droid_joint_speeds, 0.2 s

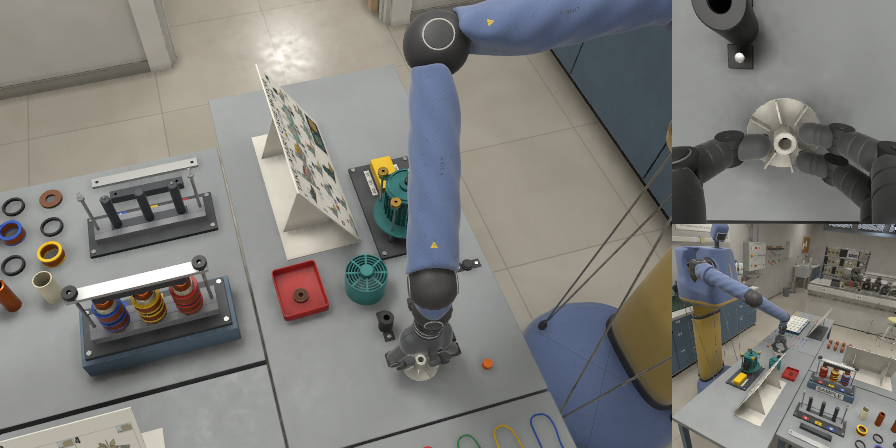R joints 82 13 -120 87 -59 -5 -14, 712 22 21, -3 0 -100, -100 1 3, 24, tips 0 -24 159, 15 23 160, -15 23 160. Torso joints 893. Base. Camera 1033 484 1357, -15 -54 -83, -96 27 0

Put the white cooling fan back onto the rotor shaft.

[0.00, 0.00, 0.00, 0.00, 0.00, 0.00, 0.00, 0.90, 0.000, 0.007, 0.000, 0.000, -0.009, 0.000, 0.000, -0.009, 0.000, 0.000, 0.000, 0.000, 0.00]
